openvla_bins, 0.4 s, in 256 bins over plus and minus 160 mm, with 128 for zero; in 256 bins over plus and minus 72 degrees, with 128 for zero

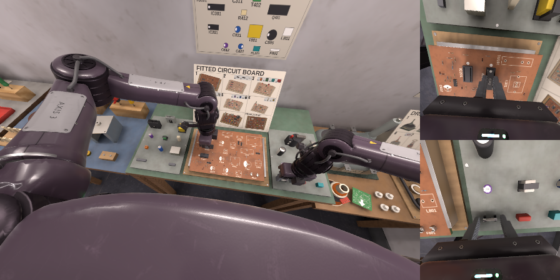R 323 170 606, 0 52 85, 99 11 -7, 46. L -12 22 668, 1 52 85, 15 -84 52, 13. Base. Camera 629, 0 -52 -85

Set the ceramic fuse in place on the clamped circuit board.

128 127 128 128 128 128 49 128 128 128 128 128 128 53 128 128 128
